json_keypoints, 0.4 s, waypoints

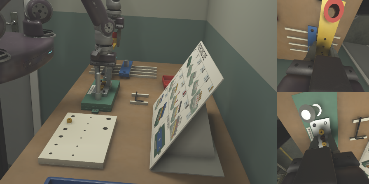R 360 88 61, -1 -1 -100, 100 7 -1, 35. L 342 351 162, -1 0 -100, -100 -6 1, 42. Base. Camera 632 -1059 482, -10 93 -36, 99 13 5
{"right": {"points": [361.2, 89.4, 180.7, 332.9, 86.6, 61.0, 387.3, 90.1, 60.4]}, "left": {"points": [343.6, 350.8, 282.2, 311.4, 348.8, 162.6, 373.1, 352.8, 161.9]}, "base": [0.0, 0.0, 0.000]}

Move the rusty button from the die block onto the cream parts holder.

{"right": {"points": [361.7, 87.8, 180.4, 350.6, 87.3, 60.5, 370.5, 88.6, 60.4]}, "left": {"points": [343.2, 350.3, 284.6, 316.1, 348.8, 164.9, 367.5, 352.2, 164.3]}}
